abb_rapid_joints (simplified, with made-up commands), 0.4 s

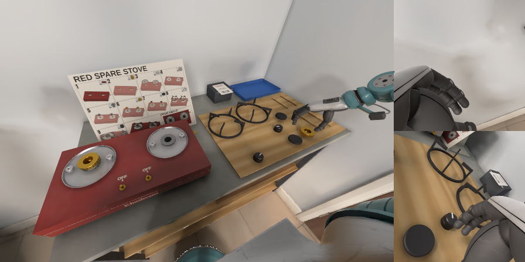R joints 108 104 -99 80 122 -67 -63, 373 -610 898, 0 1 -100, 85 52 1, 65, tips 15 7 124, 24 87 126, 6 87 125. L joints 111 81 -84 92 74 -72 31, 544 522 1007, 0 0 -100, -95 -31 0, 22, tips 15 -28 124, 23 -65 125, 7 -65 125. Torso joints 221. Base. Head -23 46. Camera 179 -31 1276, 64 -27 -72, -39 -92 0
T_ROB_R: MoveAbsJ [108.0,103.9,-99.1,79.9,122.0,-67.3,-63.1], v10, fine, tool0;
T_ROB_R: g_MoveTo 65.0;
T_ROB_R: Set_thumb [14.8,6.7,124.2];
T_ROB_R: Set_index [24.1,86.8,125.5];
T_ROB_R: Set_middle [6.5,86.8,125.2];
T_ROB_L: MoveAbsJ [110.5,80.6,-84.5,92.4,73.7,-71.6,30.7], v10, fine, tool0;
T_ROB_L: g_MoveTo 22.2;
T_ROB_L: Set_thumb [15.3,-28.3,124.3];
T_ROB_L: Set_index [23.4,-65.5,125.1];
T_ROB_L: Set_middle [6.5,-65.4,125.3];
Set_torso [220.9];
Set_base [0.0,0.0,0.0];
Set_head [-22.8,45.8];

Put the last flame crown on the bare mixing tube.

T_ROB_R: MoveAbsJ [107.6,100.0,-100.4,66.2,126.0,-71.2,-72.1], v150, fine, tool0;
T_ROB_R: g_MoveTo 65.1;
T_ROB_R: Set_thumb [14.9,6.1,124.2];
T_ROB_R: Set_index [24.1,87.1,125.5];
T_ROB_R: Set_middle [6.5,87.5,125.2];
T_ROB_L: g_MoveTo 22.4;
T_ROB_L: Set_thumb [15.1,-28.1,124.3];
T_ROB_L: Set_index [23.4,-65.6,125.0];
T_ROB_L: Set_middle [6.7,-64.9,125.3];
Set_base [0.0,-0.1,0.0];
Set_head [-22.7,45.8];
